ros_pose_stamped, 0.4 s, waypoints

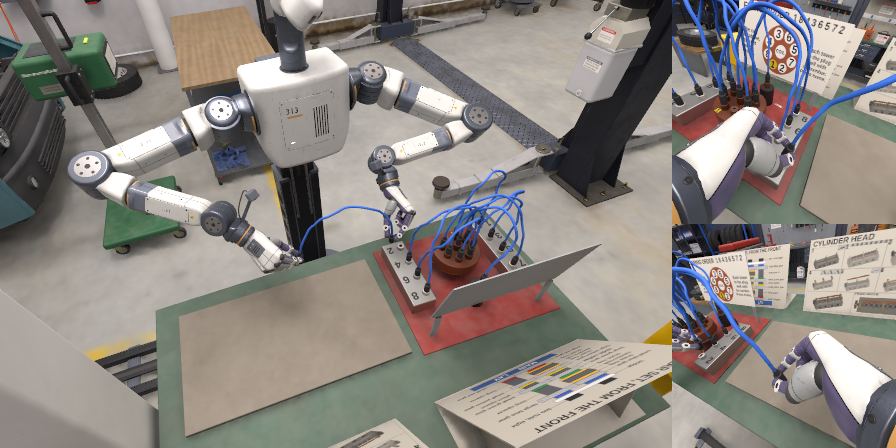R 419 -169 149, -2 70 -71, 100 4 1, 5, tips 16 31 124, 16 56 126, 6 45 63, -10 43 56, -22 42 51. L 447 108 127, 43 -56 -71, -78 -62 2, 3, tips 16 -34 124, 16 -59 126, 6 -45 63, -10 -43 56, -22 -42 50. Base. Camera 1010 -290 902, -63 26 -73, 41 91 -4
right_pose: {position: {x: 0.4188, y: -0.1686, z: 0.1487}, orientation: {x: -0.641, y: -0.668, z: -0.264, w: 0.272}}
right_gripper: {position: 0.0047}
right_thumb: {thumb_x: 0.0156, thumb_y: 0.0311, thumb_z: 0.1241}
right_index: {index_x: 0.0159, index_y: 0.0563, index_z: 0.1257}
right_middle: {middle_x: 0.0063, middle_y: 0.0452, middle_z: 0.0629}
right_ring: {ring_x: -0.0097, ring_y: 0.0430, ring_z: 0.0557}
right_little: {little_x: -0.0220, little_y: 0.0418, little_z: 0.0510}
left_pose: {position: {x: 0.4469, y: 0.1077, z: 0.1271}, orientation: {x: 0.834, y: -0.398, z: 0.340, w: 0.174}}
left_gripper: {position: 0.0033}
left_thumb: {thumb_x: 0.0163, thumb_y: -0.0341, thumb_z: 0.1243}
left_index: {index_x: 0.0161, index_y: -0.0594, index_z: 0.1261}
left_middle: {middle_x: 0.0063, middle_y: -0.0453, middle_z: 0.0626}
left_ring: {ring_x: -0.0104, ring_y: -0.0426, ring_z: 0.0560}
left_little: {little_x: -0.0220, little_y: -0.0420, little_z: 0.0505}
base: {forward: 0.0000, left: 0.0000, turn_left: 0.000}

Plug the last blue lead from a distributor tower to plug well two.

right_pose: {position: {x: 0.4252, y: -0.1066, z: 0.1541}, orientation: {x: -0.605, y: -0.658, z: -0.305, w: 0.328}}
right_gripper: {position: 0.0000}
right_thumb: {thumb_x: 0.0165, thumb_y: 0.0430, thumb_z: 0.1206}
right_index: {index_x: 0.0179, index_y: 0.0439, index_z: 0.1210}
right_middle: {middle_x: 0.0063, middle_y: 0.0452, middle_z: 0.0628}
right_ring: {ring_x: -0.0099, ring_y: 0.0426, ring_z: 0.0559}
right_little: {little_x: -0.0216, little_y: 0.0415, little_z: 0.0513}
left_pose: {position: {x: 0.4525, y: 0.1196, z: 0.1277}, orientation: {x: 0.850, y: -0.277, z: 0.424, w: 0.145}}
left_gripper: {position: 0.0005}
left_thumb: {thumb_x: 0.0175, thumb_y: -0.0472, thumb_z: 0.1200}
left_index: {index_x: 0.0180, index_y: -0.0463, index_z: 0.1219}
left_middle: {middle_x: 0.0063, middle_y: -0.0454, middle_z: 0.0627}
left_ring: {ring_x: -0.0097, ring_y: -0.0418, ring_z: 0.0571}
left_little: {little_x: -0.0214, little_y: -0.0416, little_z: 0.0506}
base: {forward: 0.0000, left: 0.0001, turn_left: 0.000}
